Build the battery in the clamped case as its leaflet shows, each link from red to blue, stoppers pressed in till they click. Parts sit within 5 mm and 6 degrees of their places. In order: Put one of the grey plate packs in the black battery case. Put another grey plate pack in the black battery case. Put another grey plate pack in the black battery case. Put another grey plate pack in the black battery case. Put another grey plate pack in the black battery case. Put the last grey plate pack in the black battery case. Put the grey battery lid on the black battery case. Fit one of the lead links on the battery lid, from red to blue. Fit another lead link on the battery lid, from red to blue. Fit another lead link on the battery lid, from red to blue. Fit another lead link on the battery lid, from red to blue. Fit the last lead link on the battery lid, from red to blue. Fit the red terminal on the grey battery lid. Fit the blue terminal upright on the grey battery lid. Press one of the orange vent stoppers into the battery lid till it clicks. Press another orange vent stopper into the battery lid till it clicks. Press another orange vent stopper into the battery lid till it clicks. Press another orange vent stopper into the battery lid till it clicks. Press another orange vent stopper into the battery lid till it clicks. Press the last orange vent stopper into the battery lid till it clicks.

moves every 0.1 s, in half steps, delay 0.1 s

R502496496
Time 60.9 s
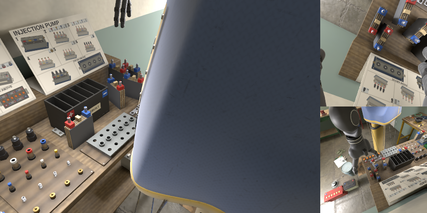C537 R461585546499600500485500401153t500408677i515590678m485590678e563461533

R502498496
Re497500506
Re494496510
Re493490511
Re494490513
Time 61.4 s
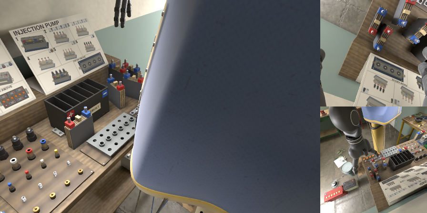C537 R461585546500600500485500401153t500408677i515590678m485590678e563460534

R502498496e492486514
Re492486514
Re492486514
Re493488511
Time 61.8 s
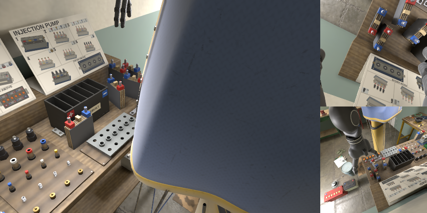C537 R461585546500600500485500401153t500408677i515590678m485590678e562456536

Re494488510
R502496496e495494507
Re497496506
hold
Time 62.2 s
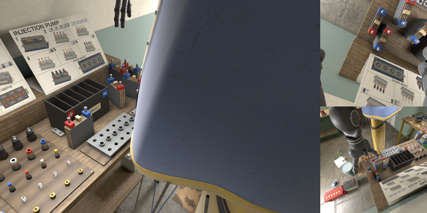C537 R461585546500600500485500401153t500408677i515590678m485590678e560453538

hold
hold
hold
hold
B496505495
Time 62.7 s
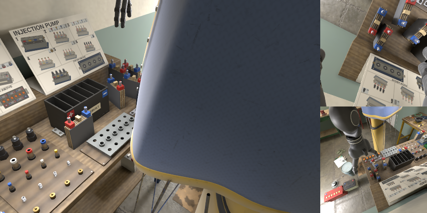C537 R461585546499600500485500401153t500408677i515590678m485590678e560453538

B489514487
B481525477
B474535468
B468543460
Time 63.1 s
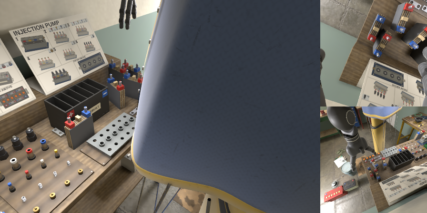C537 R471586544500600500482500402153t500408677i515590678m485590678e571452531

B464549454
B461552452
B461551452
R495502504 B464548455
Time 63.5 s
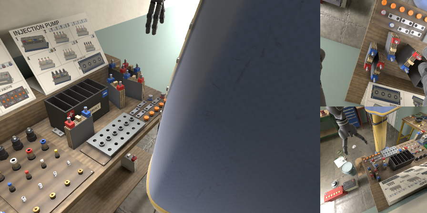C537 R507584527499600500470500405153t500408677i515590678m485590678e604452504

B468543459
B474534467
B481524476
B489513487
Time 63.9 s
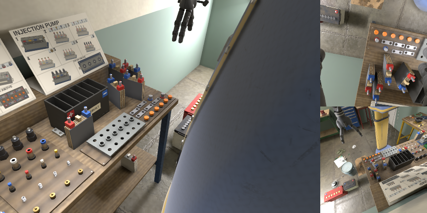C537 R537584510499600500459500409153t500408677i515590678m485590678e630453476

hold
hold
hold
hold
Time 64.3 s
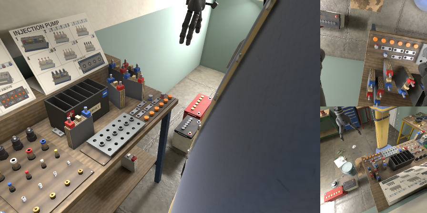C537 R543585508499600500457500410153t500408677i515590678m485590678e635454470

hold
hold
hold
hold
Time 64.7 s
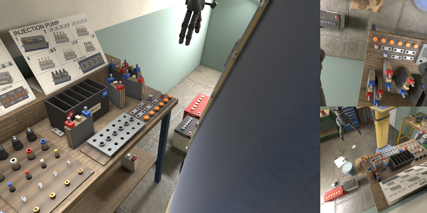C537 R543585507500600500457500410153t500408677i515590678m485590678e636453470

R500500497500498500500t500501500i500499500m500499500
R502508489500488500500t500509500i500491500m500491500
R503518476500474500500t500512500i500488500m500488500
R504530463500458500500t500511499i500489499m500489499
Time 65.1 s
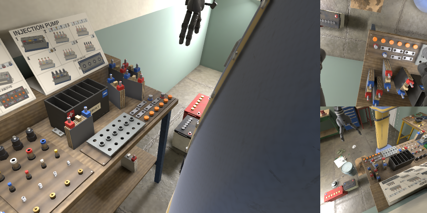C537 R543586507500600500460500408153t500411677i515587679m485587679e635453470

R505540453500446500500t500508499i500490499m500490499
R506548449500440500500t500507500i500489500m500489500
R505550447500438500500t500506500i500489500m500489500
R506550449499438501500t500506500i500495500m500495500
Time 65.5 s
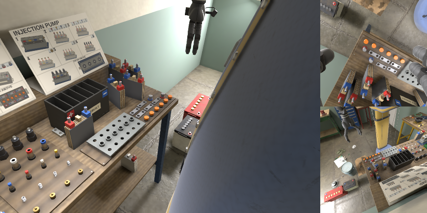C537 R544594499500600500495500400125t500425677i515572678m485572678e634454471

R503548449499438501500t500507500i500496500m500496500
R506548449500438500500t500499500i500497500m500497500
R505548447500438500500t500510502i500487501m500487501
R506548449500438500500t500503500i500499500m500499500
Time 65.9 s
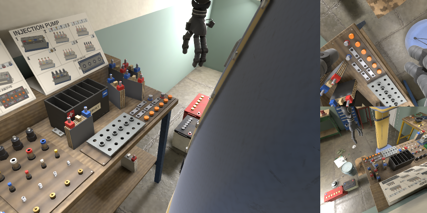C537 R544605489500600500539500408111t500431677i515565678m485565678e632457474

R505548450499438501500t500507500i500496500m500496500
R505550447499438501500t500499499i500505500m500505500
R504546452500442500500i500504500m500504500
R504536460500454500500
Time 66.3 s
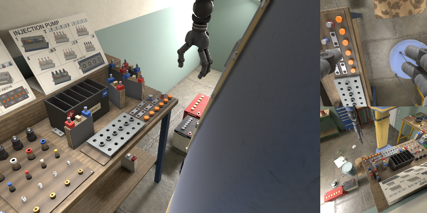C537 R545616479500600500576500435101t500437677i515560678m485560678e630463477

R503524470500468500500
R502510483500482500500
hold
hold
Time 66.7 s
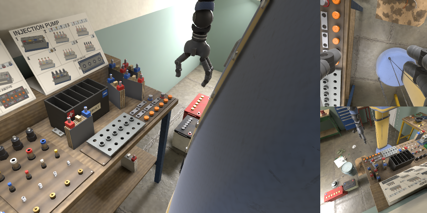C537 R546622473500600500590500456106t500435677i515564678m485564678e629467480

hold
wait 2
R503496494
R503494494
hold
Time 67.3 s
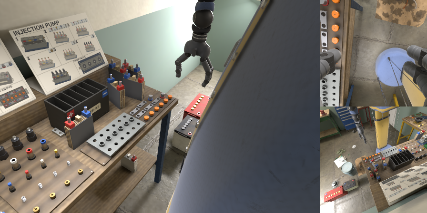C537 R546622472500600500590500456106t500435677i515564678m485564678e629467480

hold
hold
Re506506500
Re515516498
Re521524498
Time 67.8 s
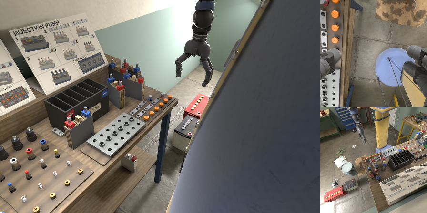C537 R546622472500600500590499456106t500435677i515564678m485564678e629467480

Re520526499
Re520526499
Re517526499
Re518526498
